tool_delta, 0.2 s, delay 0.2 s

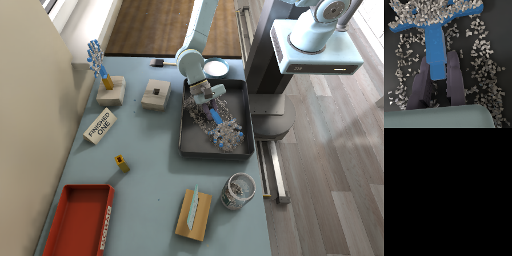R 72 595 402, 39 65 -66, -86 -1 -51, 18. Base. Camera 614, 1 86 51, 100 -1 0

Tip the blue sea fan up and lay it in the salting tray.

R510500479501488499499
